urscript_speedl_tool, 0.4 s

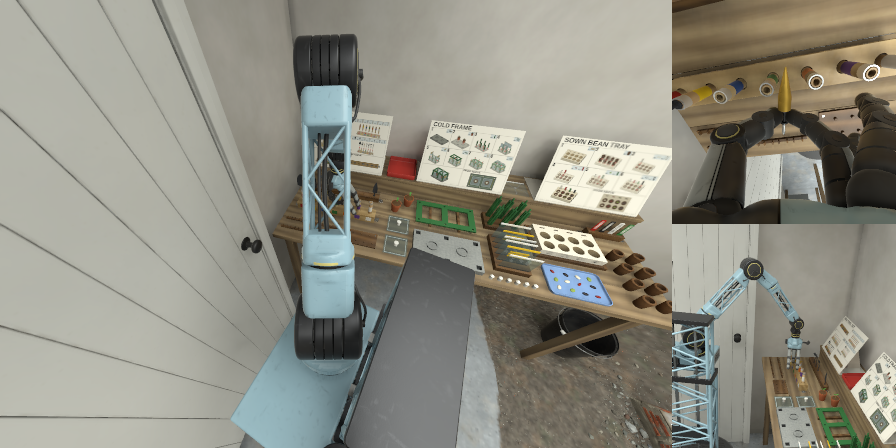R 3 750 808, -1 100 3, 88 3 -47, 2, tips 0 -13 176, 30 100 174, 0 12 178, -30 108 170. Base. Head -63 49. Camera 873, 0 75 66, 100 0 0

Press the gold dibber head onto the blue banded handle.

speedl(in_tool([-0.014, -0.023, -0.059, 0.32, 0.82, -0.16]), a=5)
rq_move(255)
set_thumb([0.000, 0.005, -0.004])
set_index([0.000, -0.006, 0.004])
set_middle([0.000, -0.008, -0.002])
set_ring([0.000, -0.006, 0.003])
set_base([0.000, 0.000, 0.000])
set_head([0.00, 0.00])
